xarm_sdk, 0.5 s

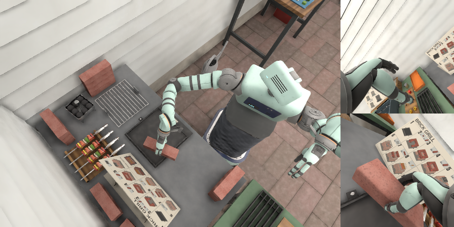R 599 -368 106, 0 1 -100, 99 13 0, 51, tips 13 7 105, 20 71 105, 5 71 105. L 504 133 513, 41 -6 -91, -89 16 -42, 72, tips 13 3 104, 20 -82 106, 5 -81 105. Base. Camera 900 -207 1295, -39 -17 -91, -52 85 6
right.set_servo_cartesian([598.5, -368.4, 105.9, -179.9, -0.4, 97.7])
right.set_gripper_position(534)
right.move_thumb(12.8, 7.4, 104.6)
right.move_index(20.1, 70.7, 105.4)
right.move_middle(5.3, 70.6, 105.1)
left.set_servo_cartesian([504.4, 132.6, 512.6, -155.2, 0.5, -99.9])
left.set_gripper_position(760)
left.move_thumb(12.9, 3.2, 104.4)
left.move_index(19.8, -81.8, 105.7)
left.move_middle(5.2, -81.1, 105.5)
base.move(0.0, 0.0, 0.0)

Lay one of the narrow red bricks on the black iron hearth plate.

right.set_servo_cartesian([605.8, -479.6, 79.4, -179.8, 0.2, 78.5])
right.set_gripper_position(378)
right.move_thumb(15.5, 45.7, 93.6)
right.move_index(18.7, 50.8, 102.3)
right.move_middle(4.6, 50.8, 99.3)
left.set_servo_cartesian([503.7, 133.3, 512.7, -155.2, 0.5, -99.8])
left.set_gripper_position(757)
left.move_thumb(13.1, 3.3, 104.4)
left.move_index(19.7, -82.0, 105.6)
left.move_middle(5.2, -81.3, 105.5)
base.move(-0.1, -0.2, 0.0)
